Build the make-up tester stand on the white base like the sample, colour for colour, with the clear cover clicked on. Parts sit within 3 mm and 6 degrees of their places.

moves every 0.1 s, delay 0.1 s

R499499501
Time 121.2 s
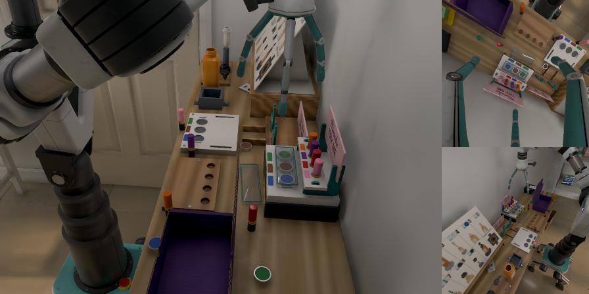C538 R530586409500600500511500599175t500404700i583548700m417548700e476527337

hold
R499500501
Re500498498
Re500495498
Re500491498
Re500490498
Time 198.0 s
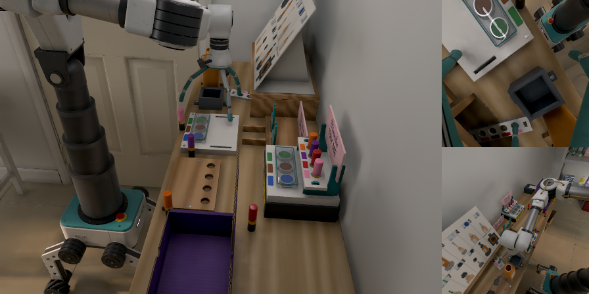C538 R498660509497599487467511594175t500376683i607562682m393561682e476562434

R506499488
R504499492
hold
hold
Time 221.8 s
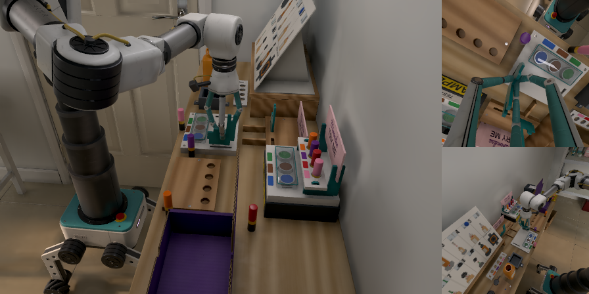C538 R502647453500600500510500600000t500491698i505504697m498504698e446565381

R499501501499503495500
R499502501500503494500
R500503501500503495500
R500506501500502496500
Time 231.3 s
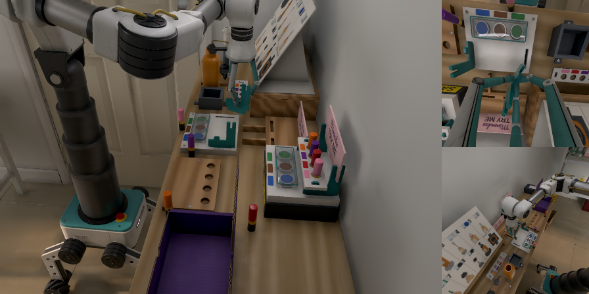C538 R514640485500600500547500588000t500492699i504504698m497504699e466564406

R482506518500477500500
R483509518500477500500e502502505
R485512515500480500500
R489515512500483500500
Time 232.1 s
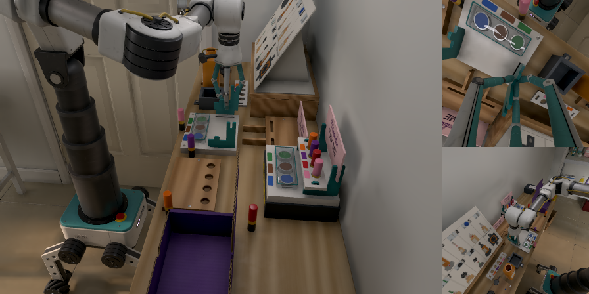C538 R506647493500600500510500600000t500492699i504504698m497504699e467566410

hold
R499501500500499499500
R499503500501499499500
R498507500
R499510501
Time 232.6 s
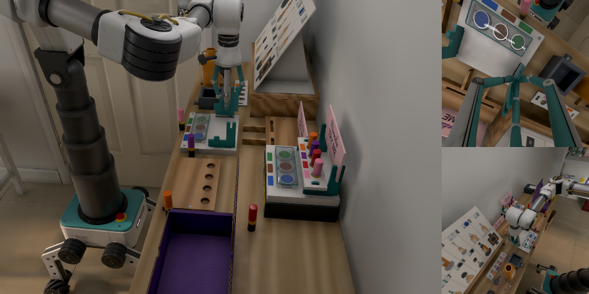C538 R506648493500600501509499600000t500492699i504504698m497504699e467567410

R499513501
R500513501m528477482
R499511501
R499507501
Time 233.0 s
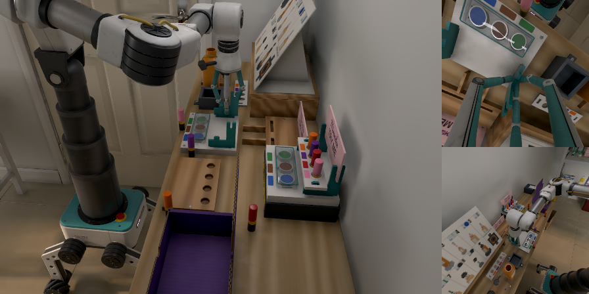C538 R506652493500600501509499600000t500492699i504504698m497504699e466569410

hold
R499501501
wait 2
R499500501t500514494i484490492m515488492
R499499501t500499500i500500501m500500501
Ri501500500m499500500
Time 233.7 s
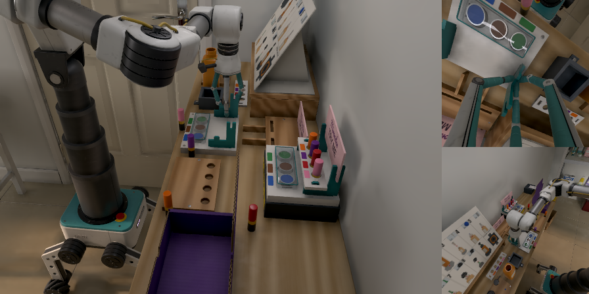C538 R506653493500600501509499600002t500490699i505505699m496505699e466570410

Rt500499500i501501500m499501500
Rt500499500i501500499m499500499
R499497501t500498500i502501500m498501500
R499488501t500491500i508504500m491504500
R499476501t500491500i509504500m490504500
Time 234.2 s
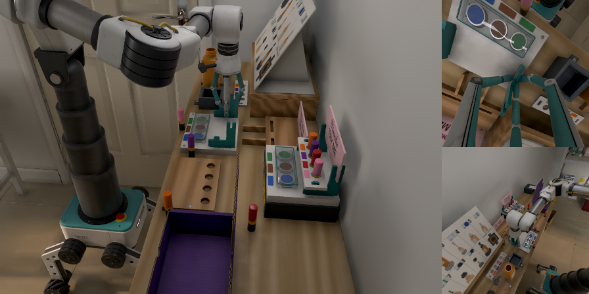C538 R506653493500600501509499600007t500488699i507506699m494506699e466570410

R499459501t500495500i508502500
R499446502t500500501e505471497
R501443506500505499500t500501500
R501450512499511500500t500497500i504502500m496501500
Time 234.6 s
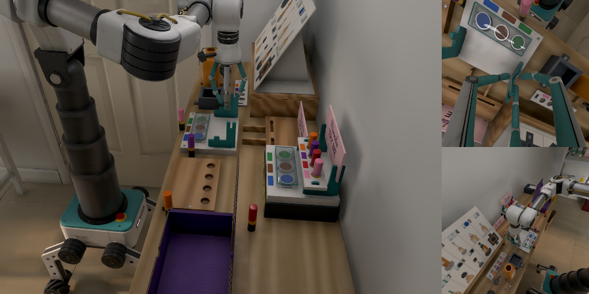C538 R506643493501600501509499600026t500480700i516509699m484510699e467565409

R503464518500518500500m495502500
R505476524500522500500t500497500
R506486526500524500500
R506492528500524500500
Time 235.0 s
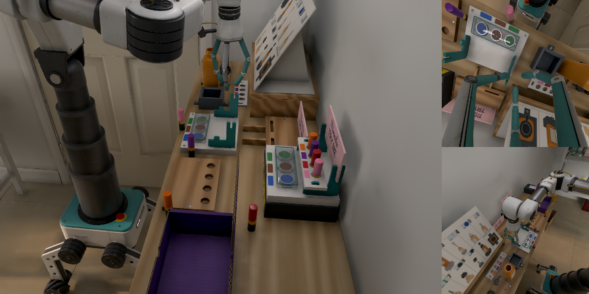C538 R507629497501600501525499597034t500477700i520511699m479512699e470558413

R506496528500524500500
R506497528500524499500
R506498528500524499500
R506498528500524499500
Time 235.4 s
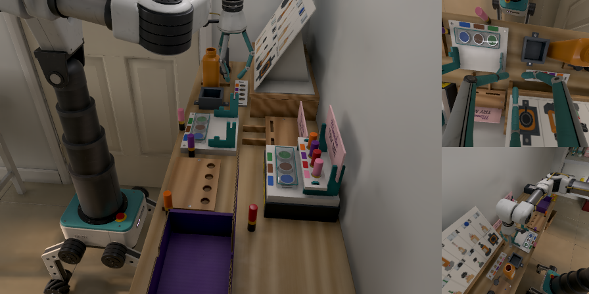C538 R510627506501600501550499586034t500476700i520511699m479512699e473558421

R506498528500524499500e507498525
R506498528500525499500
R506498528501525499500
R506499529501525500500
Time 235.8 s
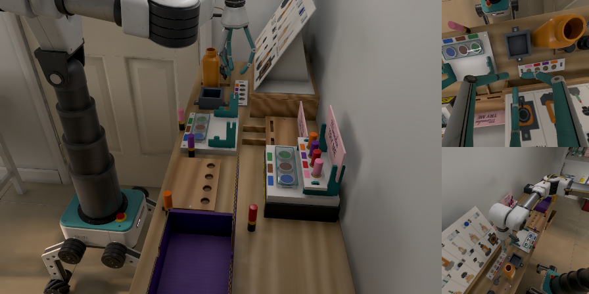C538 R512627514502600500570499572034t500476700i520511699m479512699e476558430

R506500528501524500500
R506502528501524499500
R506504528500524499500
R506507528500524499500
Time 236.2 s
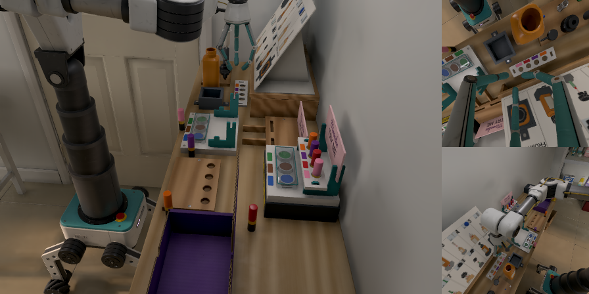C538 R515627524502600500589498546034t500476700i520511699m479512699e477559439

R506511528500524499500
R506516527501524499500
R506523525501524499500
R505530522501523499500
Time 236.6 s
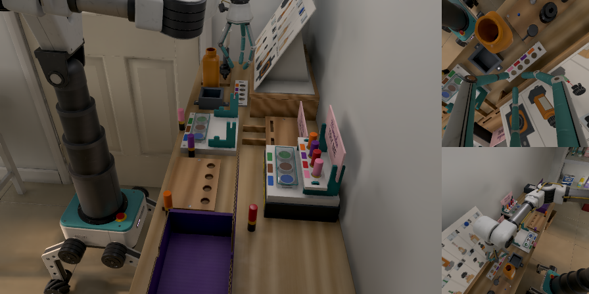C538 R517630533503600499598497520034t500476700i520511699m479512699e478561449

R504538517501520499500e496519519
R502542512501516499500
R501538506500510499500
R499530503
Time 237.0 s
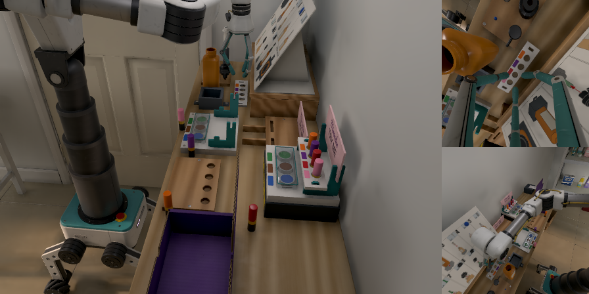C538 R519642539503600499600497496034t500476700i520511699m479512699e477567456

R499518502
hold
hold
hold
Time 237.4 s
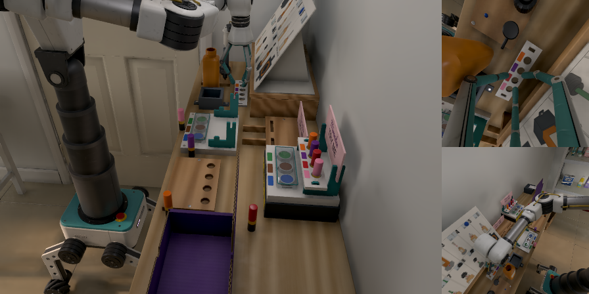C538 R519650539503600499600496492034t500476700i520511699m479512699e476572457

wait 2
R498509500
R496519500501500500500
R496525500
R497523501
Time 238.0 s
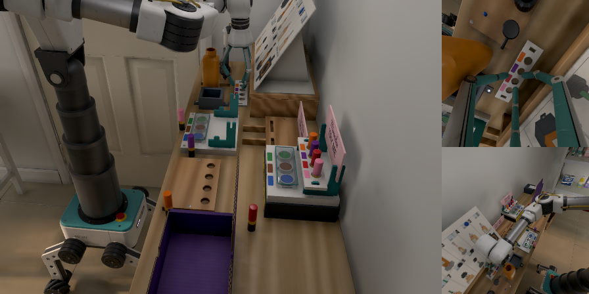C538 R519653539504600499600496492034t500476700i520511699m479512699e475573457

R499517501
R499510501
R499505501
Rt500503500i498499500m502499500
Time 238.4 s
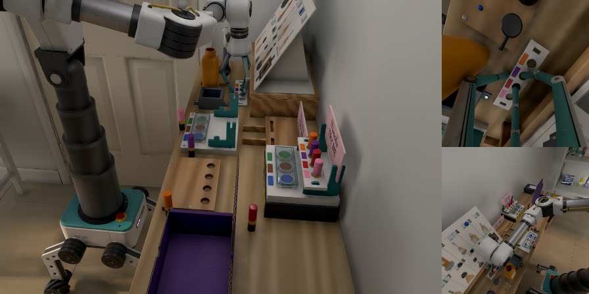C538 R518659539504600500600497492034t500476700i520511699m479512699e474577458

R499502501t500508500i494497501m506496501
R499502501t500501499i500500501m500499500
Rt500514495i484491494m516490494
Rt500526490i469482485m531482485
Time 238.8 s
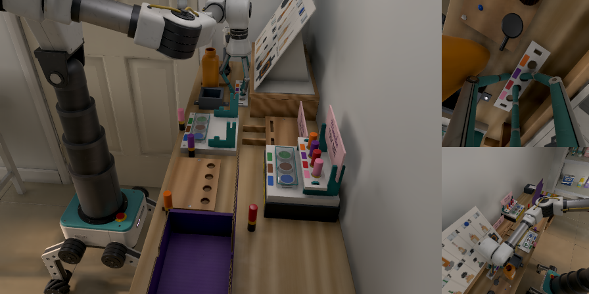C538 R518660539503600500600497492026t500480700i516510700m483510700e474577458

Rt500534487i462477479m538477480
Ri468478482
Rt500532487m533478482
hold
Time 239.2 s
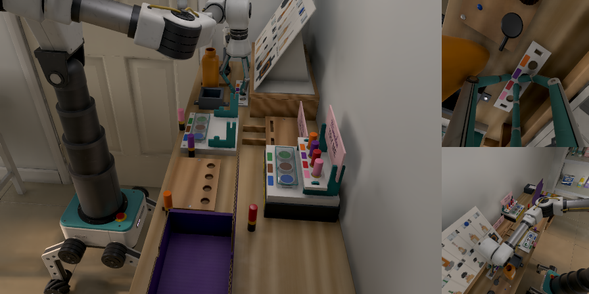C538 R518660539504600500600496492015t500484698i509508696m490508697e474577458

hold
R499495500
R499488499
R499478497e505487495
R499470494i468476481m532476481
R498462489
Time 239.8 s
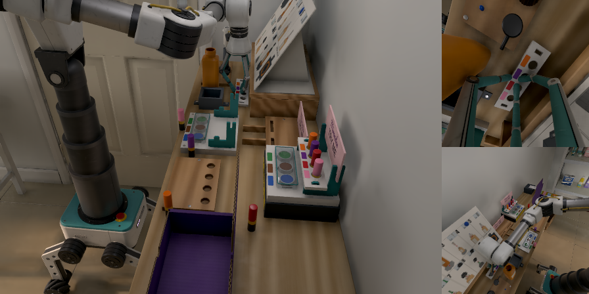C538 R518658539504600500600496492014t500485697i509509697m490509697e474576457

R497457483
R495454475
R494452468499500499500
R491456462499501498500e501479458
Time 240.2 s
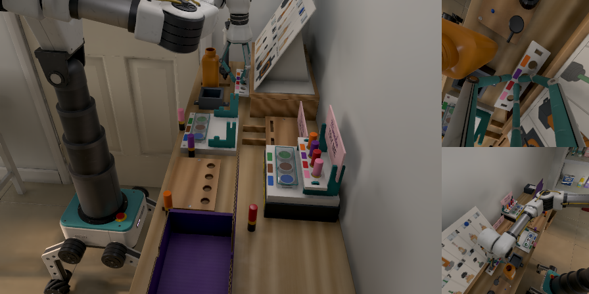C538 R518644534504600500600496492014t500484697i509509697m490509697e476570450

R489460457499501497500e499479454
R484469452499500496500
R480476449499500496500t500530488i469475481m532475481
R475486446499500496500
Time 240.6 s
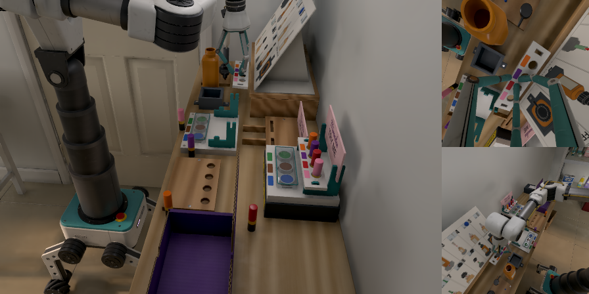C538 R515631520507600500599493491014t500484697i509509697m490509697e476563434

R472492446499501496500
R470498447499501497500
R469501448499500497500
R471506448499500498500e471503444
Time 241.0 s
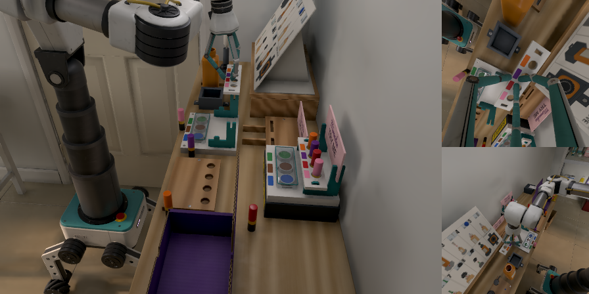C538 R507628502513599499599487491014t500484697i509508697m491508697e470563415

R473510448499500498500e468503446
R479515450
R484520455i469475481m531474481
R490525464
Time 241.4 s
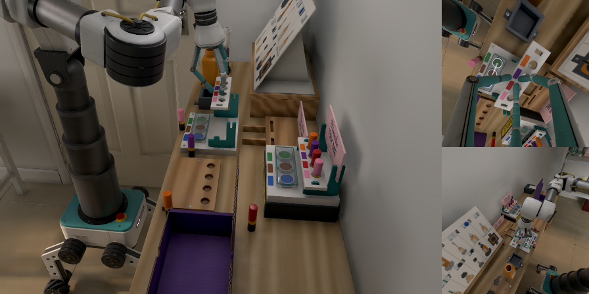C538 R498631484515599499598485491014t500484697i509508697m491508697e460564398

R495528473
R499527484
R500522492
R500514498
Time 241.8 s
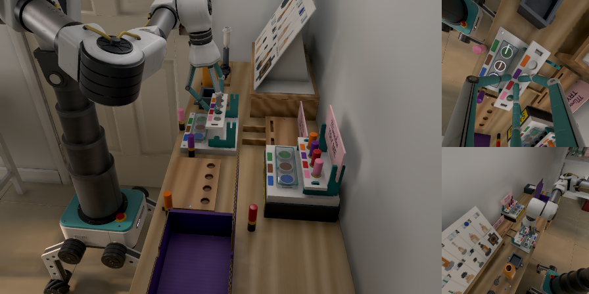C538 R496640474515599499598485491014t500484697i509508697m490508697e452568389

R500506500500500499500
R499501501i470474481m531474480
R499499501
hold
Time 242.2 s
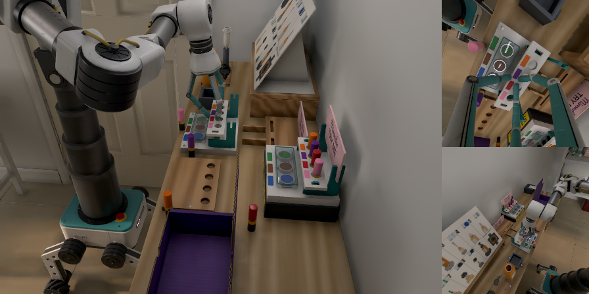C538 R496643473515599499598485491014t500484697i509508697m490508697e451570389

hold
R501500502500500501500
R502501502500500502500
R503502502500500503500
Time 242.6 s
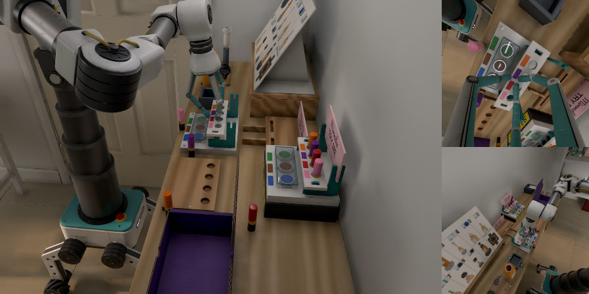C538 R496644473515599499598485491014t500484697i509508697m490508697e451570389

R503502502
R502502501
R500502501
R499503501
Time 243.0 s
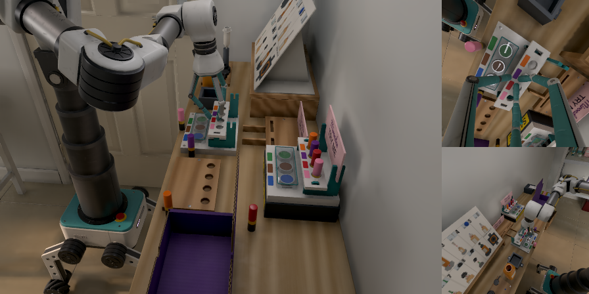C538 R497645473513599499599487491014t500484697i509508697m490508697e452571390

R499503501
R499503501i471474482
R499503501
hold
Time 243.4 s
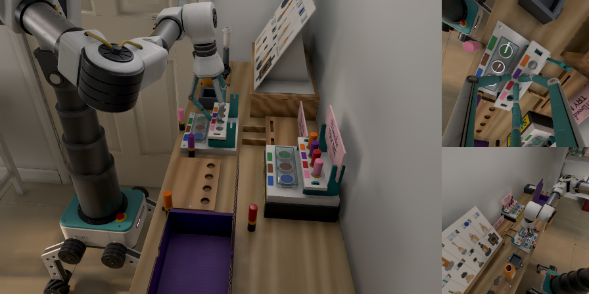C538 R497646473513599499599487491014t500484697i509508697m490508697e452571390

hold
hold
Rm530473481
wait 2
R499501501
R499503501
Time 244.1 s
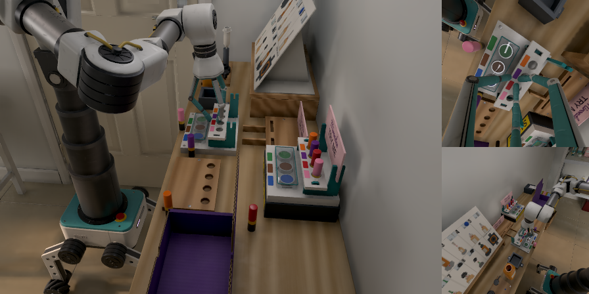C538 R497647473513599499599487491014t500484697i509508697m490508697e452572390

R499505501
R499505501
hold
R500502501
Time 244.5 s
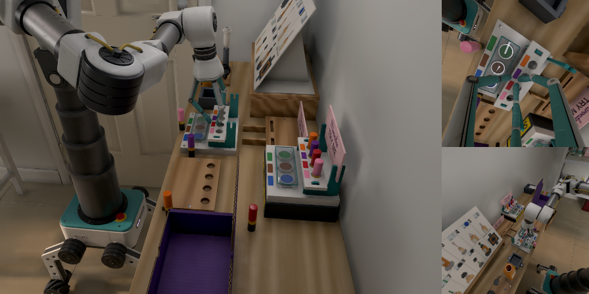C538 R497649473513599499599487491014t500484697i509508697m490508697e452572390

hold
hold
R499500501i472474482
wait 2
R499499501t500516495i486486493m515486492
Rt500499500i500500501m500500501
Ri501500500m499500500
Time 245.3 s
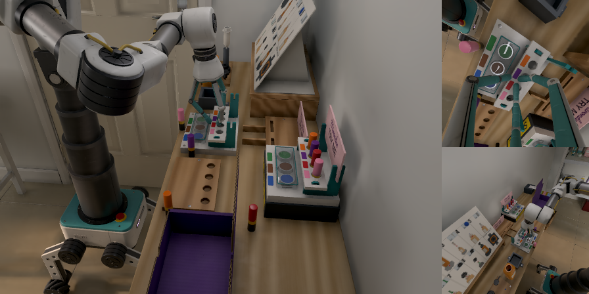C538 R497649473513599499599487491014t500484697i509508697m490508697e451573390

Rt500499500i502501500m498501500
Rt500499500i502501500m498501500
R499498501t500498500i503501500m497501500
R499490501t500498500i503501500m497501500e501491497
R498480499500500501500i503501500
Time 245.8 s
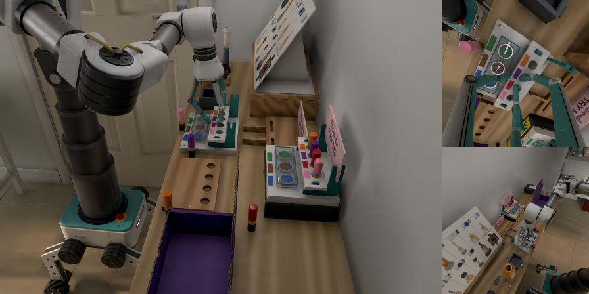C538 R497649473513599499599487491021t500480698i511510697m487510697e452573390

R491471488500500502500i505502501m496501501
R483468476500500504500t500500501i505501501m496501501
R475470463500500505500t500499501i505501501m496501501
R469476454500500507500t500498501i503500501m497501501
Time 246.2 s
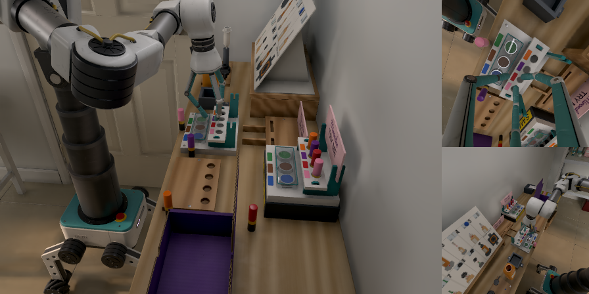C538 R494640468510599499599490491028t500479698i517511698m483511698e450568387

R468481451500500507500i502500501
R469487453501500507500
R476497464500500506500m499500501
R483505476i501500500
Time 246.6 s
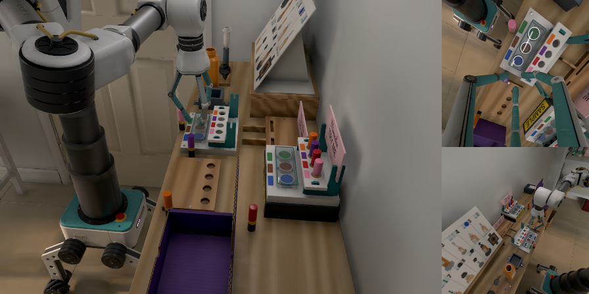C538 R485635454504600500600496491032t500477699i520512699m481512699e438562374

R491507489500500503500
hold
R498501500
hold
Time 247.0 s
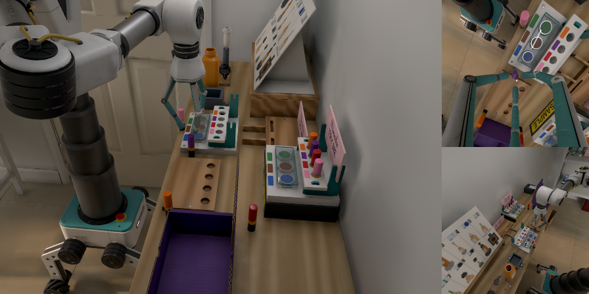C538 R480636448500600500600500491033t500477699i520512699m480512700e432562371

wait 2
R499509501
R499518500499500499500
R499524500e497508500
R499522500t500502500i498499500m503498499
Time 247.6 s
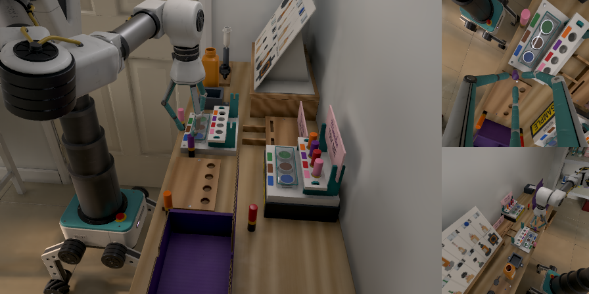C538 R480639448500600500600500491033t500477699i520512699m480512700e431563371

R500515501t500504500i496498500m505497499
R499508501m505497500
R499503501t500504500i496498500
Rt500504500i496498500m504498500
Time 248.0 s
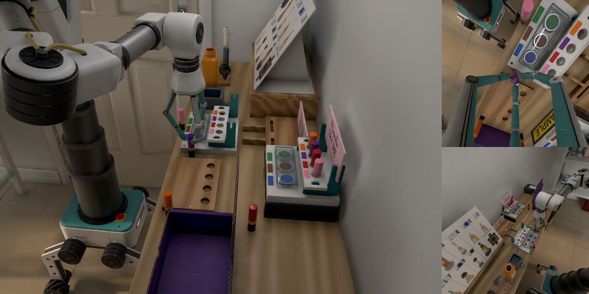C538 R480645447500600500600500491025t500481699i517510699m484509699e431565371

Rt500504500i496498500m504497500
Rt500504500i496498500m504497500
Rt500504500i496498500m504498500
Rt500503499i495497498m505497498
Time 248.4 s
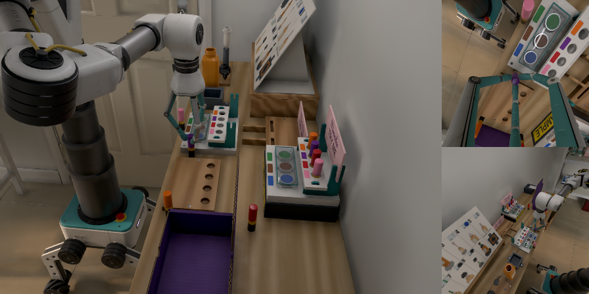C538 R480646447500600500600499491016t500485699i513508700m488507700e431565371

Rt500509496i488492494m513493494
Rt500515494i480488491m520488490
R499492502m520489491
R500479502
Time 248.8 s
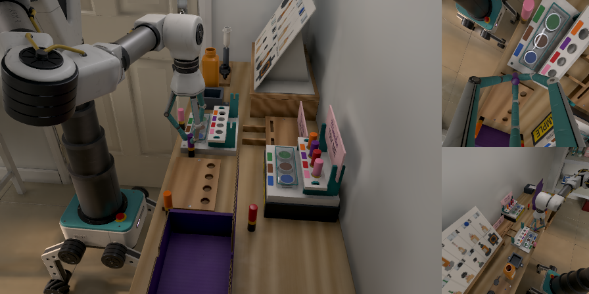C538 R480646447500600500600500491013t500487698i512507699m490506699e431565371

R502464505
R506452510
R512450520
R520456530
